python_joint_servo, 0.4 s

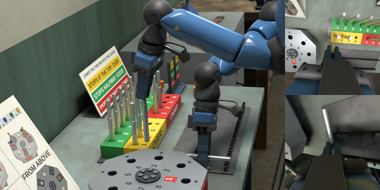R joints -52 11 67 14 -59 53, 341 191 28, 4 39 -92, -10 -92 -39, 14. L joints -4 3 112 2 -100 -7, 499 178 211, 26 -6 -96, -20 -98 0, 13. Torso joints 826. Base. Camera 219 1328 681, 22 -90 -37, -98 -21 -8
right.servo_j([-0.905, 0.186, 1.177, 0.243, -1.031, 0.922])
right.gripper.move(0.014)
left.servo_j([-0.073, 0.058, 1.951, 0.037, -1.740, -0.116])
left.gripper.move(0.013)
torso.move(0.826)
base.move(0.000, 0.000, 0.000)

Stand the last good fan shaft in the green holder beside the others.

right.servo_j([-0.818, 0.067, 1.448, 0.227, -1.232, 0.880])
right.gripper.move(0.000)
left.servo_j([-0.149, 0.067, 1.942, 0.022, -1.740, -0.066])
left.gripper.move(0.009)
